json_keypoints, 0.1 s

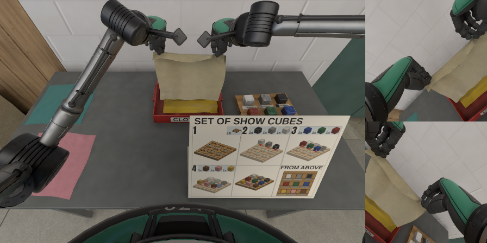R 570 -113 310, 33 -1 -94, 91 25 32, 0, tips 16 40 123, 21 55 124, 4 53 125, -13 50 122, -27 52 109. L 571 66 317, 34 1 -94, -91 25 -32, 0, tips 13 -41 124, 21 -49 125, 3 -50 126, -13 -47 122, -27 -49 109. Base. Head 0 54. Camera 80 -5 621, 58 0 -82, 0 -100 0
{"right": {"points": [530.5, -111.7, 423.2, 560.9, -115.9, 306.8, 579.2, -110.8, 313.1], "thumb": [16.3, 39.7, 123.1], "index": [21.4, 54.8, 124.5], "middle": [4.1, 52.8, 125.1], "ring": [-12.7, 49.8, 121.8], "little": [-27.2, 51.8, 109.3]}, "left": {"points": [530.2, 64.9, 429.5, 561.4, 68.8, 313.3, 579.7, 63.9, 319.7], "thumb": [13.5, -41.3, 124.4], "index": [21.1, -48.5, 125.1], "middle": [3.4, -49.7, 125.5], "ring": [-12.8, -47.2, 121.7], "little": [-27.4, -49.2, 109.1]}, "base": [0.0, 0.0, 0.000], "head": [-0.001, 0.942]}

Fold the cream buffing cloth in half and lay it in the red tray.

{"right": {"points": [530.0, -107.4, 423.9, 560.6, -112.0, 307.5, 578.9, -107.0, 313.8], "thumb": [16.1, 43.2, 121.6], "index": [20.4, 52.7, 123.8], "middle": [4.2, 52.3, 124.0], "ring": [-12.7, 50.2, 121.9], "little": [-27.1, 52.3, 109.3]}, "left": {"points": [529.8, 69.3, 429.5, 561.1, 72.7, 313.2, 579.3, 67.8, 319.7], "thumb": [15.5, -51.4, 121.0], "index": [20.3, -44.7, 123.5], "middle": [3.9, -46.6, 124.0], "ring": [-12.8, -47.9, 121.7], "little": [-27.2, -49.7, 109.0]}, "base": [-0.1, 0.9, 0.000], "head": [-0.004, 0.940]}
